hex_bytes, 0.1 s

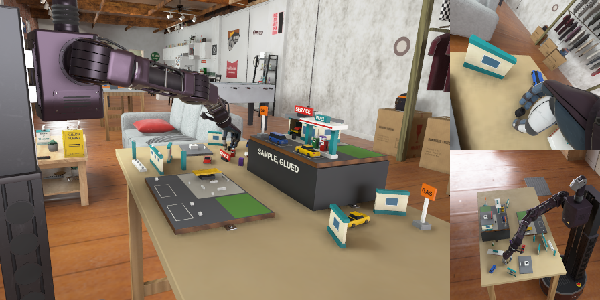R 29 320 1319, 0 100 0, 69 0 73, 27, tips 13 20 105, 20 59 106, 5 59 105, -8 34 55, -18 33 50. Base. Camera 1187, 1 25 97, 100 -3 0

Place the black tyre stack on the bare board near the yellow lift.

800800800800800800CB0800800800800800800800800800800800800800800800800800800
